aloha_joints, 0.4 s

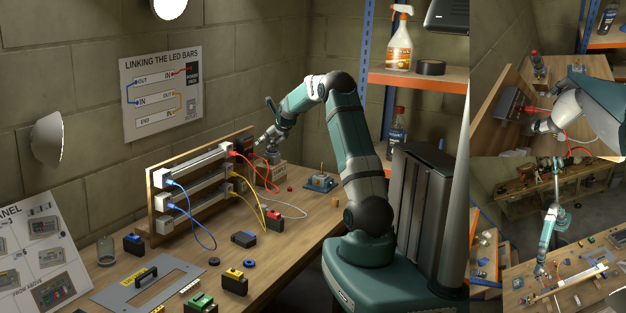R joints 86 33 85 23 80, 148 -697 243, 62 -38 -68, -75 -55 -37, 40, tips 15 9 125, 15 85 125, 6 43 74. Torso joints 640. Base. Camera 581 1018 822, -17 -93 -33, -98 18 0
[1.495, 0.569, 1.481, 0.401, 1.393, 0.42, 0.015, 0.009, 0.125, 0.015, 0.085, 0.125, 0.006, 0.043, 0.074, 0.640, 0.000, 0.000, 0.000]

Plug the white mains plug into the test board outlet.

[1.480, 0.268, 1.851, 0.341, 1.076, 0.42, 0.015, 0.008, 0.124, 0.015, 0.085, 0.125, 0.006, 0.043, 0.074, 0.640, 0.000, 0.000, 0.000]
